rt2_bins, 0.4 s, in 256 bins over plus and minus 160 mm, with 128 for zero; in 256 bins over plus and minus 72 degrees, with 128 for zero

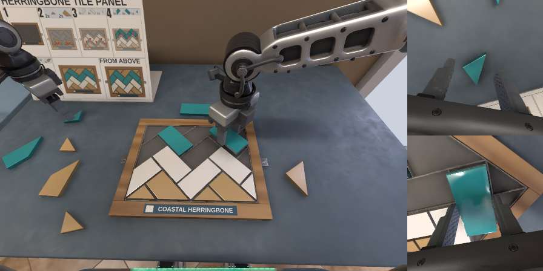R 389 -67 51, 0 0 -100, 69 -73 0, 47. L 476 415 50, -1 0 -100, 58 81 0, 56. Base. Head 0 53. Camera 115 0 405, 61 0 -80, 0 -100 0

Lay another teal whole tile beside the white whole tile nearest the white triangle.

0 128 127 124 128 128 128 170 132 125 122 128 128 128 125 128 128 128 128 128
